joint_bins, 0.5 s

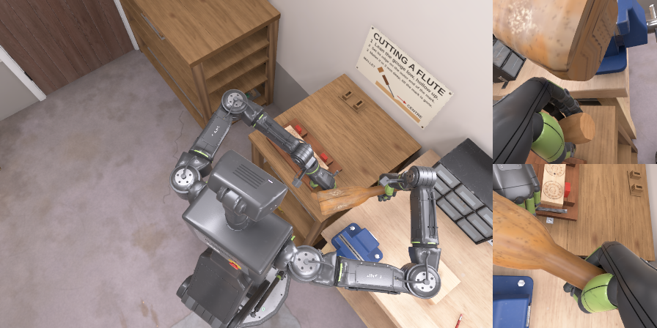R joints 92 66 -79 98 102 -91 -8, 427 -325 1074, -38 -19 -90, 64 66 -41, 0, tips 14 49 119, 21 44 123, 3 45 123, -12 47 122, -28 48 108. L joints 93 12 -105 104 84 -37 20, 354 -132 972, -13 -5 -99, -22 97 -2, 28, tips -8 -22 121, 22 -62 124, 5 -67 126, -12 -72 122, -27 -64 109. Torso joints 465. Base. Camera -173 -203 2278, 33 26 -91, 59 -81 -2

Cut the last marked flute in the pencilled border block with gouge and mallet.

136 128 121 127 131 128 128 0 128 128 128 128 128 128 128 128 128 128 128 128 128 128 128 111 105 118 91 144 135 59 35 128 128 128 128 128 128 128 128 128 128 128 128 128 128 128 124 128 128 128
